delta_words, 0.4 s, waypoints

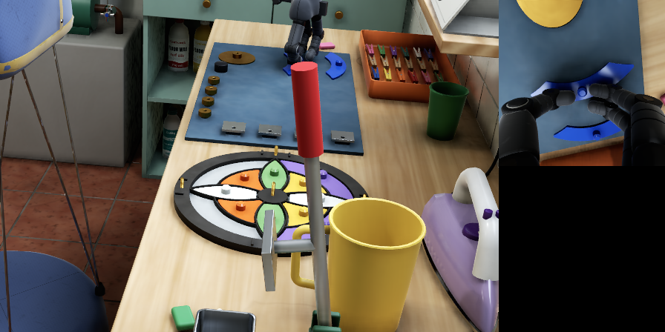R 166 666 1841, -1 100 1, 41 0 91, 20, tips 0 -22 158, 15 20 160, -15 21 160. Base. Camera 1522, 3 46 89, 100 -7 0

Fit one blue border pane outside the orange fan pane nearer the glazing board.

R right 0 close 14t500506500i500492500m500491500 B500500500
